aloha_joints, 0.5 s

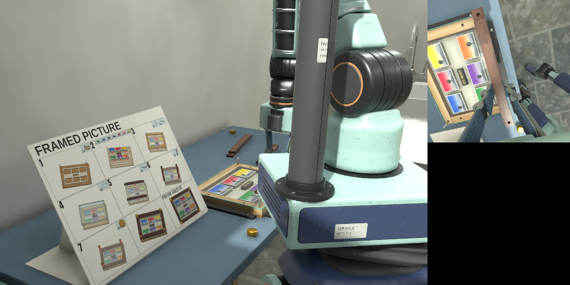R joints -24 33 -21 127 30 24 16, 405 38 86, 1 1 -100, -61 -79 -1, 23. Torso joints 414. Base. Camera -718 364 516, 95 -13 -29, -13 -99 2
[-0.420, 0.575, -0.367, 2.225, 0.521, 0.415, 0.279, 0.17, 0.414, 0.000, 0.000, 0.000]

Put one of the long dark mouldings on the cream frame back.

[-0.394, 0.600, -0.346, 2.219, 0.542, 0.390, 0.251, 0.09, 0.414, 0.000, 0.000, 0.000]
